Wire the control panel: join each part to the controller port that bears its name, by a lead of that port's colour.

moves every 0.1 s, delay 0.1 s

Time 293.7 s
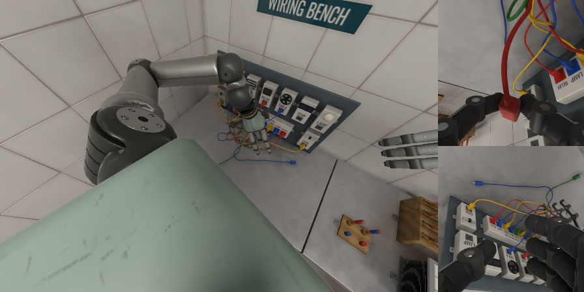C558 R597570288475589538404482479027t500477645i523521646m500521646r477521646e616507183 L540623345549587505501493600009t500516644i523422645m500488645r477422645e433567356

L468496555498473499500
L472496550499476499500
L484498529500486500500
L495498509500495500500
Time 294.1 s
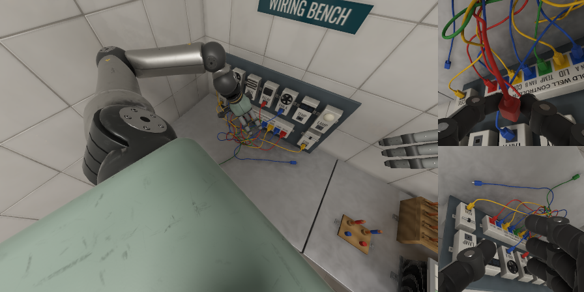C558 R597569288475589538404482479027t500477645i523521646m500521646r477521646e617507183 L530622365546587519468496595009t500516644i523422645m500488645r477422645e423559352

L500499499
hold
hold
hold
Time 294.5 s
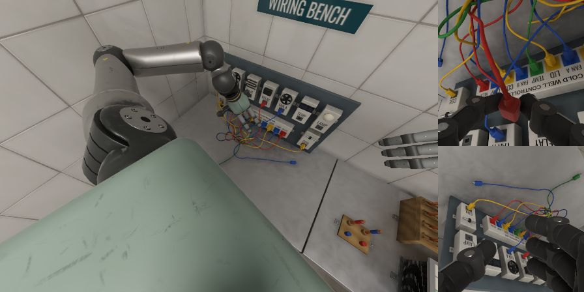C558 R597570288475589538404482479027t500477645i523521646m500521646r477521646e616507183 L529622365546587519468496595009t500516644i523422645m500488645r477422645e423559352

hold
L498499505499497499500
L496499514498494498500
L492500524497490496500
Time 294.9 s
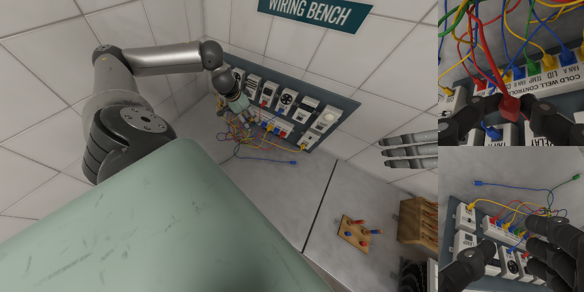C558 R597569288475589538404482479027t500477645i523521646m500521646r477521646e616507183 L529622368546586520464498593009t500516644i523422645m500488645r477422645e421558352

L490500532497487495500
L489501536496485495500
L492502537496484494500
L499505534497485494500
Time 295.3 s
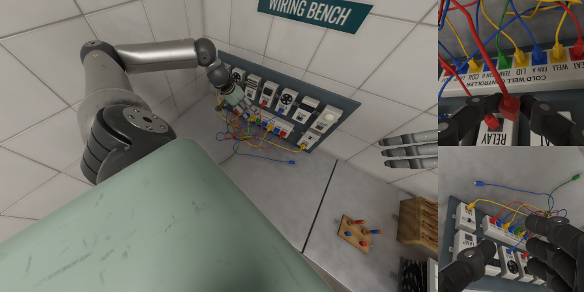C558 R597569288475589538404482479027t500477645i523521646m500521646r477521646e616507183 L525623384548584525444507583009t500516644i523422645m500488645r477422645e418555350

L507507528497486494500
L512508522498489495500
L513506514499492497500
L507503506
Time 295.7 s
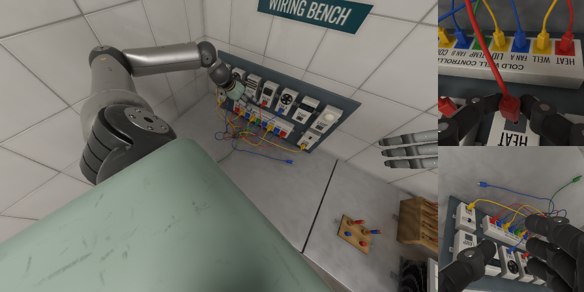C558 R597570288475589538404482479027t500477645i523521646m500521646r477521646e616507183 L529627394550582530433514573009t500516644i523422645m500488645r477422645e421559351

hold
hold
hold
hold
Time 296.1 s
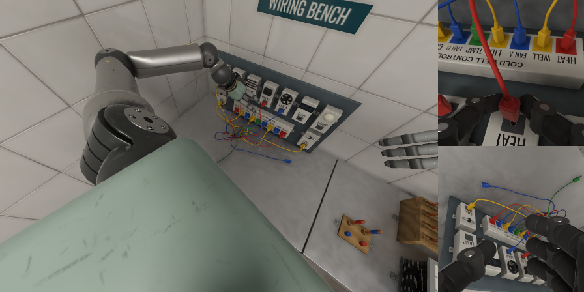C558 R597569288475589538404482479027t500477645i523521646m500521646r477521646e616507183 L530627395549581531431515571009t500516644i523422645m500488645r477422645e422561352

hold
L501499499
L501498498
hold
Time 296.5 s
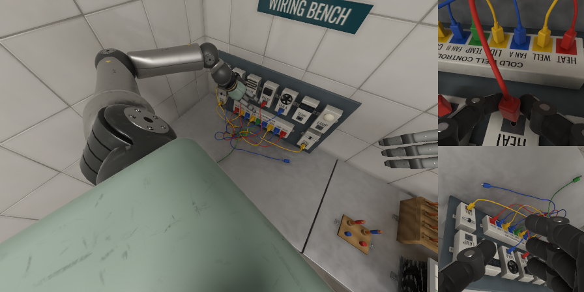C558 R597570288475589538404482479027t500477645i523521646m500521646r477521646e616507183 L530627395549581531431515571009t500516644i523422645m500488645r477422645e423561352

L500498498
hold
hold
L501499500
L502499501
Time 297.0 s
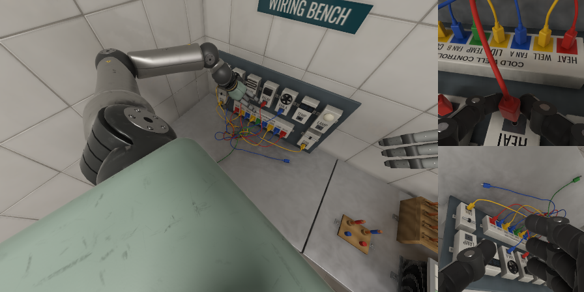C558 R597569288475589538404482479027t500477645i523521646m500521646r477521646e616507183 L530627395549581531431515571009t500516644i523422645m500488645r477422645e423561352

L502499502500501500500
L502498503
L502498503499501499500
L502499503
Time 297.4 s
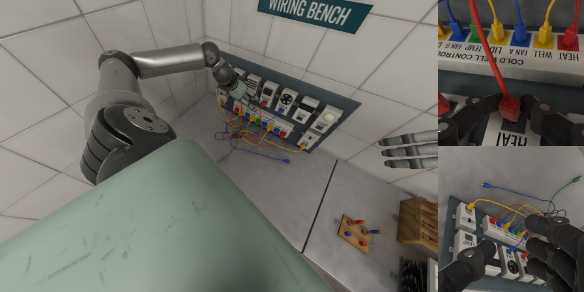C558 R597569288475589538404482479027t500477645i523521646m500521646r477521646e616507183 L531627397550581530432515572009t500516644i523422645m500488645r477422645e424562352

L502499503499501500500
L503499503
L503499503500501500500
L502499503
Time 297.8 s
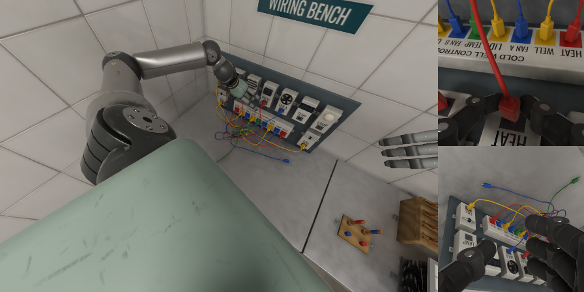C558 R597569288475589538404482479027t500477645i523521646m500521646r477521646e616507183 L533627399551581528433516573009t500516644i523422645m500488645r477422645e426564353

L503498503
L503499502
L503499503
L503498503
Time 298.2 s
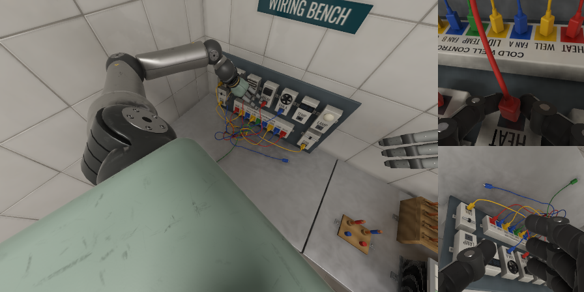C558 R597569288475589538404482479027t500477645i523521646m500521646r477521646e616507183 L534627401551582528434516573009t500515644i523422645m500488645r477422645e428565354

L504498503
L504498504
L505497505
L506497506
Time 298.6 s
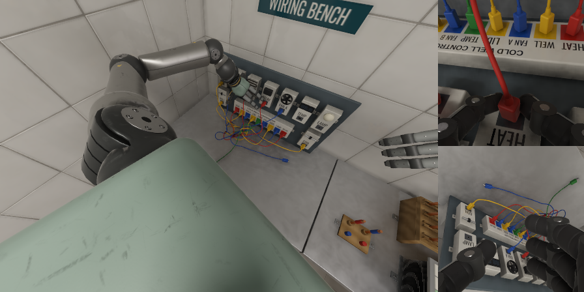C558 R597569288475589538404483479027t500477645i523521646m500521646r477521646e617507184 L535628402550582528434516573009t500515644i523422645m500488645r477422645e430566355

L507497507
L508496508
L508495509
L510494509
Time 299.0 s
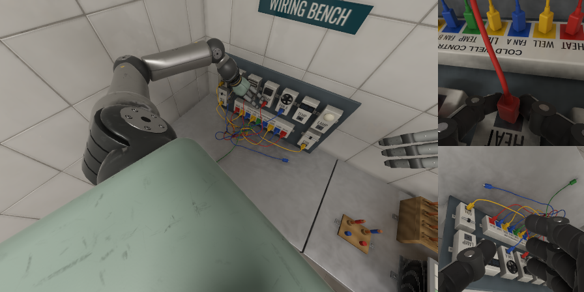C558 R597569289475589538404483479027t500477645i523521646m500521646r477521646e617507185 L536628403550582527434516573008t500514643i523422645m500488645r477422645e432567356

L511493510
L509493511t500474484m500541467
L500499499500500500500m500538469
Lt500478487
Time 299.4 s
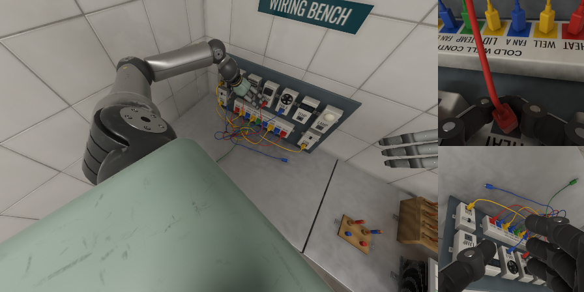C558 R597569289475589538404482479027t500477645i523521646m500521646r477521646e617507184 L537630403550583526435517574000t500504639i523422645m500497643r477418643e433568355

Lm500539467
hold
Lm500540465
Lt500478486m500541465
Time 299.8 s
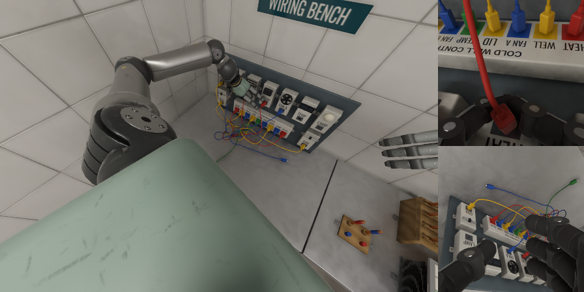C558 R597570288475589538404482479027t500477645i523521646m500521646r477521646e617507183 L536630403550583525435517574000t500504639i523422645m500496644r477419644e431567355

hold
L502497497
Lt500477486m500542464
Lm500542463
hold
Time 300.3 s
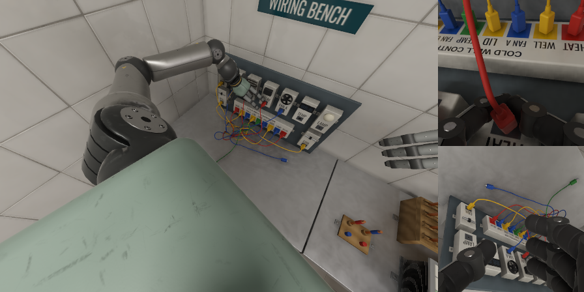C558 R597569288475589538404482479027t500477645i523521646m500521646r477521646e617507183 L536630403550583526435517574000t500504640i523422645m500495645r477419644e432567355

hold
Lt500485492m500529481r500502501
L502498497t500497499m500506498r500501500
L502499496t500501500m500499500r500499500
L501499495r500499500
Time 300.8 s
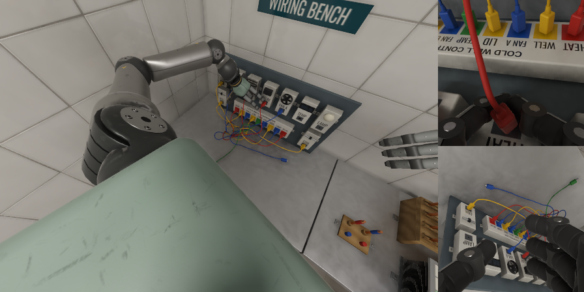C558 R597569288475589538404482479027t500477645i523521646m500521646r477521646e617507183 L536630403550583526435517574000t500505640i523422645m500494646r477420644e431567355

L498499491501497501500t500501499m500500499r500499500
L495499487502496502500
L493498484502495502500r500499499
L492497484501494502500
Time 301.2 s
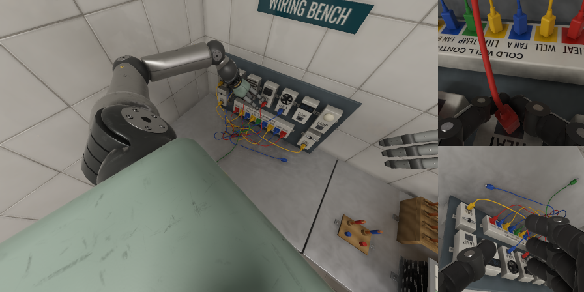C558 R597570288475589538404482479027t500477645i523521646m500521646r477521646e616507183 L534629400548583529431515571000t500508641i523422645m500492646r477420645e429566354

L494495487501494502500r500498499
L497493492502495502500
L499492497t500499500i500495498m500499500r500496498
L500493499
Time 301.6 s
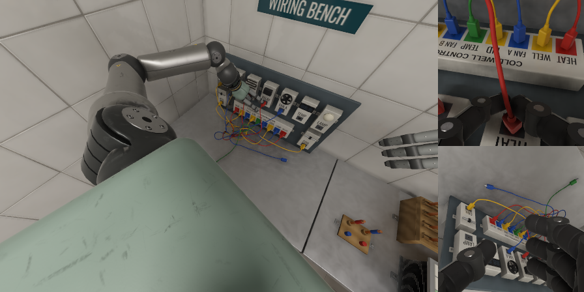C558 R597569288475589538404482479027t500477645i523521646m500521646r477521646e616507183 L532628397544583534425512565000t500508641i523422645m500492646r477418643e428565354

L500494499500500500500t500499500i500496498
hold
Lt500498499
hold
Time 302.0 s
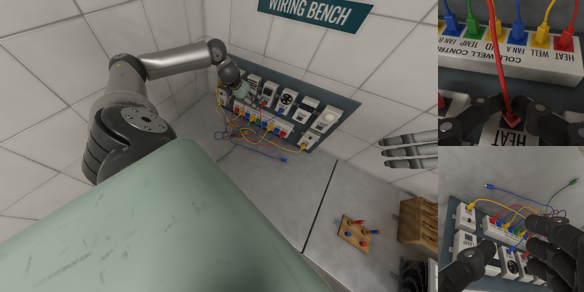C558 R597569288475589538404482479027t500477645i523521646m500521646r477521646e616507183 L532626397544583534425512565000t500510642i523418643m500492646r477416642e429565354

Lt500497498
L501499498t500496498
L501501499
Lt500496498
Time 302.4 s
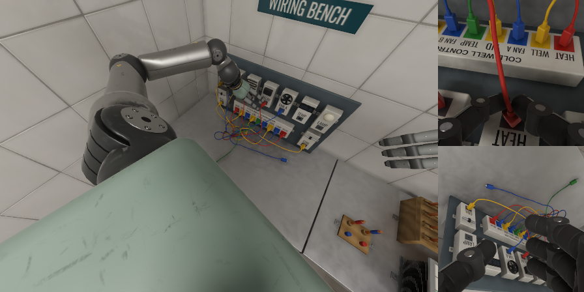C558 R597569288475589538404482479027t500477645i523521646m500521646r477521646e616507183 L532627397544583534425512565000t500509641i523418643m500492646r477415642e429565354

L501500500t500496498
L503500501
L503500502t500497498
L504499502
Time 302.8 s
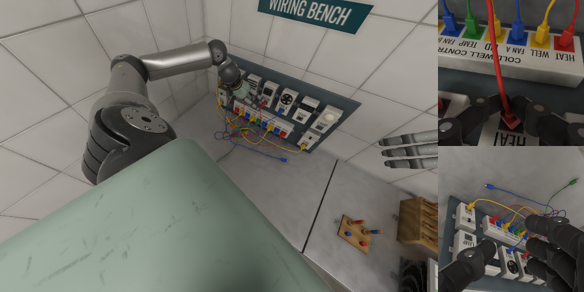C558 R597569288475589538404482479027t500477645i523521646m500521646r477521646e617507184 L533627398543583534425512565000t500507640i523418643m500491646r477415642e430566355

L505498503
L505498504m500500499
L506498505
L507498506t500499500
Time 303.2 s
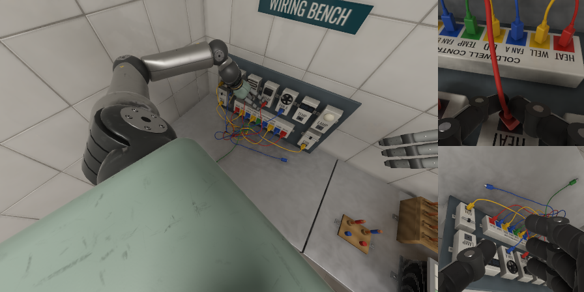C558 R597569289475589538404483479027t500477645i523521646m500521646r477521646e617507184 L534628399543584534425512565000t500506639i523418643m500490646r477415642e431567355

L508497507t500500501
L509497508t500508505i500480487m500503499r500483488
L510496509t500505504i500484490m500509496r500487491
L511496509t500500502i500493496m500516493r500495497
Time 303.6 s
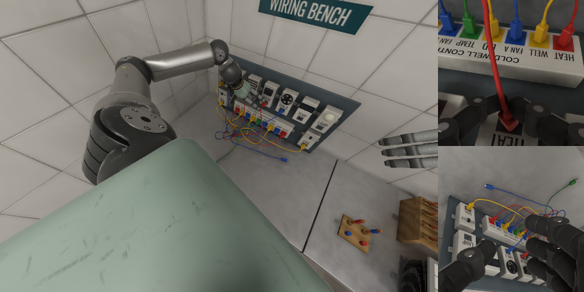C558 R598569289475589538404483479027t500477645i523521646m500521646r477521646e618507185 L534628400543584534425512565000t500509640i523407637m500491645r477405635e433568356

L511495509i500504503m500515493r500506504
L509494507m500513494r500507505
L502494502m500509496r500507504
Lt500496499m500504499r500507504
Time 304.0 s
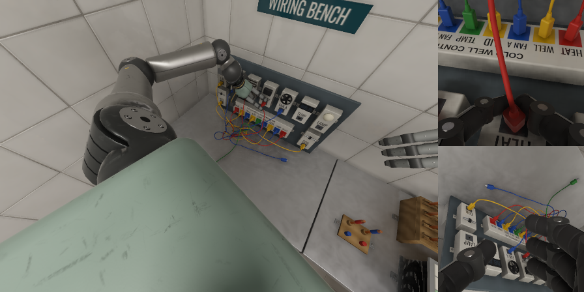C558 R597570288475589537404482479027t500477645i523521646m500521646r477521646e616507184 L535629400543584533426512566000t500513643i523405636m500496643r477409638e433568355

L500493501t500498500i500507505m500502500r500507504
Lt500499500i500505504m500501500r500507504
Li500503502m500500501r500503502
Li500501500r500499500
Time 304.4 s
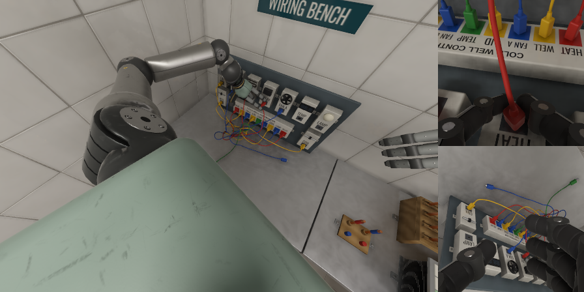C558 R597569288475589538404482479027t500477645i523521646m500521646r477521646e616507183 L536628400544583533426512567001t500514644i523406637m500495645r477415642e433568355

Lt500501500i500497498m500496501r500495497
L500494501t500506501i500497498m500489501r500495497
L499494500t500509501i500490491m500484501r500484488
Lt500509500i500492493r500487491
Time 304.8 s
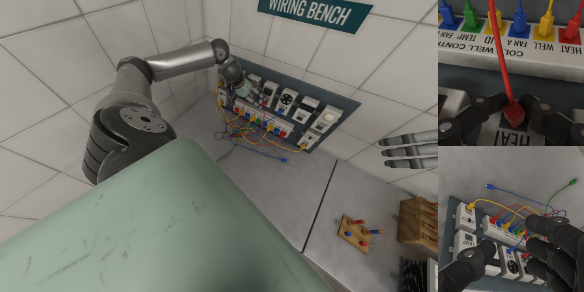C558 R597569288475589538404482479027t500477645i523521646m500521646r477521646e616507183 L535627400544583534426512566014t500519645i523404635m500486646r477409638e432568355

L499496499t500507500i500491492r500488491
Lt500503500i500490491
L499497498t500501500i500490491
L499496497i500492492
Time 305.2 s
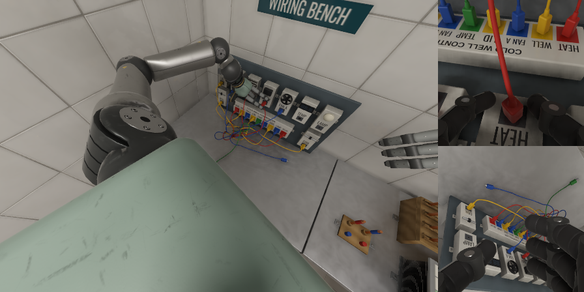C558 R597570288475589538404482479027t500477645i523521646m500521646r477521646e616507183 L535627400544583534426512566028t500524645i523400631m500478647r477397629e432567355

L496494496i500497497
L493489493t500499500i500501501m500501500
L490483483501500501500
L490479472502501502500i500501500
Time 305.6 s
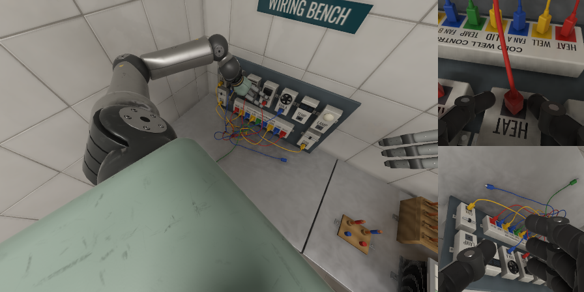C558 R597570288475589538404482479027t500477645i523521646m500521646r477521646e616507183 L532622397543583535425511566028t500524645i523397628m500478647r477397629e429565354

L501484462502503502500i500501501
L515493454503505502500
L525501452502507502500i500498498
L529505455502507501500i500499499e530512509
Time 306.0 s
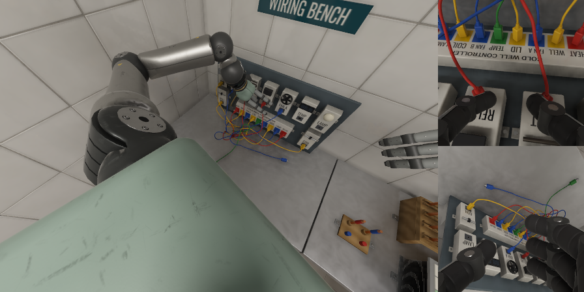C558 R597569288475589538404482479027t500477645i523521646m500521646r477521646e617507184 L537619380543583535430507571027t500524645i523398630m500479647r477397629e434567356

L531506457502507501500i500499499e532505511
L530505457502508501500i500498498e536500510
L529506456502508501500e539498509
L529509455502507500500e541495508
